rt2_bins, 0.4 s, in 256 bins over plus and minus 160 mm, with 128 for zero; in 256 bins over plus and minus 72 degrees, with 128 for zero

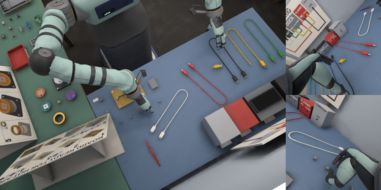R 599 -82 29, -5 17 -98, 100 1 -5, 9, tips 14 24 91, 15 55 92, 5 37 63. L 492 305 104, -1 0 -100, -100 0 1, 81, tips 13 10 103, 18 -89 104, 3 -90 105. Base. Camera 846 -131 1000, -29 5 -95, 46 88 -10

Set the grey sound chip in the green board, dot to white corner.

0 132 131 115 128 128 128 226 128 128 128 128 128 128 128 128 128 128 128 128 128 128 128 0 128 128 128 128 128 128 128 128 128 128 128 128
